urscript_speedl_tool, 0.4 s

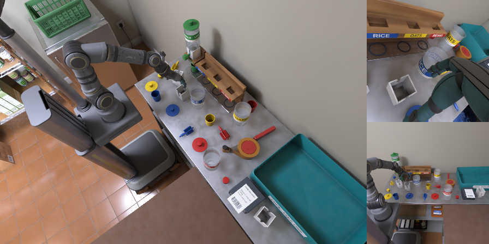R -142 890 691, -9 97 22, 91 17 -39, 81, tips 13 -16 101, 18 86 105, 3 86 105. Base. Camera 1082, -11 89 45, 99 12 0

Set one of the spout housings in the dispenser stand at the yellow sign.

speedl(in_tool([0.145, -0.091, 0.156, -0.30, 0.35, -0.10]), a=5)
rq_move(24)
set_thumb([0.000, 0.021, 0.007])
set_index([0.000, -0.019, 0.003])
set_middle([0.000, -0.014, 0.001])
set_base([0.000, 0.000, 0.000])
